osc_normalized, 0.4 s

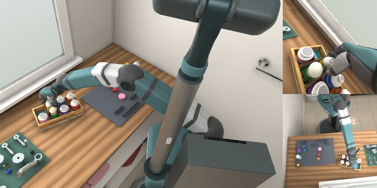R 284 711 76, -2 2 -100, 35 94 1, 33, tips 15 23 124, 24 71 126, 6 71 125. Base. Camera -402 282 1013, 67 -3 -75, 8 -99 11

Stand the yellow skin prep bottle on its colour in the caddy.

[0.000, 0.001, 0.003, 0.000, 0.000, 0.000, 0.16, -0.006, -0.087, 0.010, 0.007, 0.064, 0.006, 0.000, 0.048, 0.007, 0.000, 0.000, 0.000]
